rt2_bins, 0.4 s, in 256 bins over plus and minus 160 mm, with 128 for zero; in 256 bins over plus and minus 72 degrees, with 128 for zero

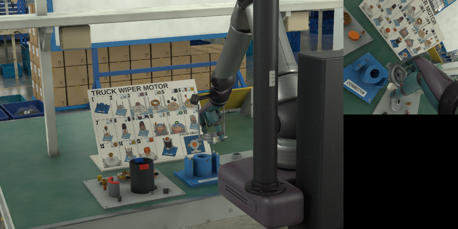R 583 -35 131, -1 -21 -98, 99 13 -4, 58, tips 15 -2 125, 16 96 126, 6 45 62, -10 43 56, -22 42 51. Base. Camera -1074 771 662, 90 -36 -24, -38 -93 -3

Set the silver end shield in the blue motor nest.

0 111 157 111 129 128 128 143 128 128 128 128 128 128 128 128 128 128 128 128 128 128 128 128 128 128
